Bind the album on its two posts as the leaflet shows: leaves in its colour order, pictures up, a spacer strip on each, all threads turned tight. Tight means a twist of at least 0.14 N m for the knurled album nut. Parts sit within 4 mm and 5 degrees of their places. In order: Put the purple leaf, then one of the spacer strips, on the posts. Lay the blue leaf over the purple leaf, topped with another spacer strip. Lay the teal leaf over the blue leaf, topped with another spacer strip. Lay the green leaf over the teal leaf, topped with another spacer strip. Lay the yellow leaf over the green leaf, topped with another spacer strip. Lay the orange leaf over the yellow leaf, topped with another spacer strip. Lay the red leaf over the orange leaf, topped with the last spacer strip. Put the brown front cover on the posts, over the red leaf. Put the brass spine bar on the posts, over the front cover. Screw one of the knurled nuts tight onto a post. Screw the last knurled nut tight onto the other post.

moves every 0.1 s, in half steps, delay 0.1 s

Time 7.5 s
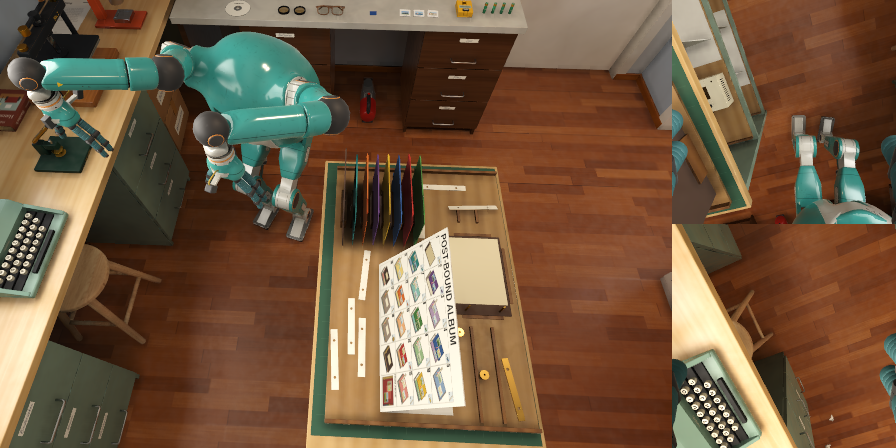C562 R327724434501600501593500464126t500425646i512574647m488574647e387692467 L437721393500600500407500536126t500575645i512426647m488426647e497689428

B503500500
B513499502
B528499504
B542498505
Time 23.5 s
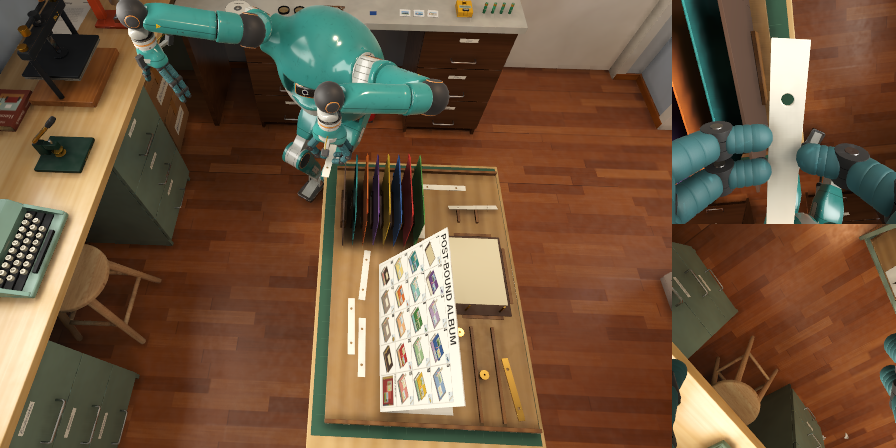C562 R375723490500600500586500449126t500425646i512574647m488574647e440692511 L498736431500600500402500520014t500516630i512485631m488485631e564700455

B492506498
hold
B499502499
B497504499
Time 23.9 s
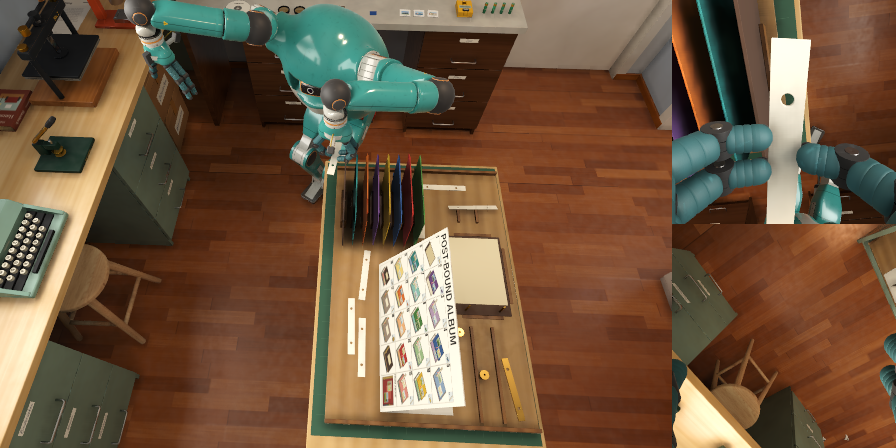C562 R376724491501600501586500448126t500425646i512574647m488574647e442692512 L499736432500600500402500520014t500516630i512485631m488485631e567700456

B495507498
L504500501 B494509498
B493511497
B492513497
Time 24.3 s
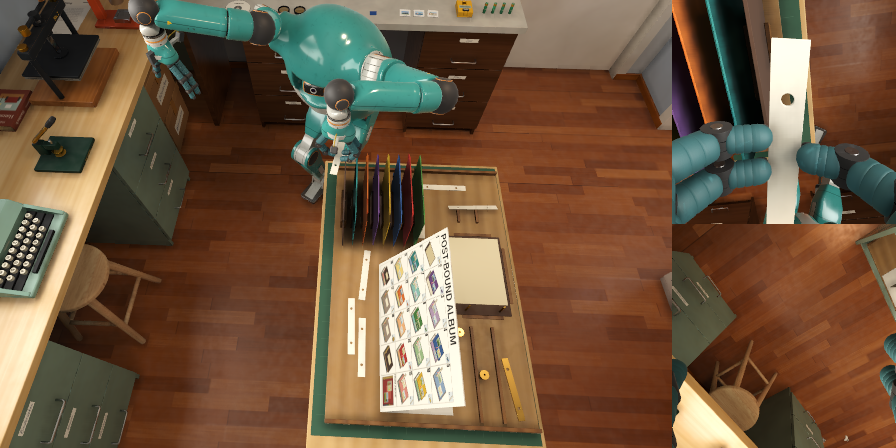C562 R380724492501600501585500448126t500425646i512574647m488574647e446692513 L503736432500600500402500521014t500516630i512485631m488485631e570700455

B490515497
B489517496
B488519495
B487521495
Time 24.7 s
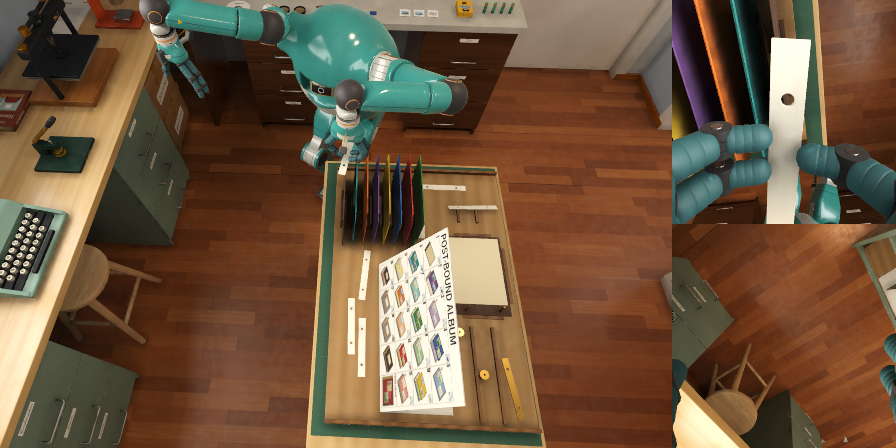C562 R388723493501600501585500447126t500425646i512574647m488574647e454692514 L510736432500600500402500522014t500516630i512485631m488485631e577700455

B486523495
B485525494
B484526494
B482528493
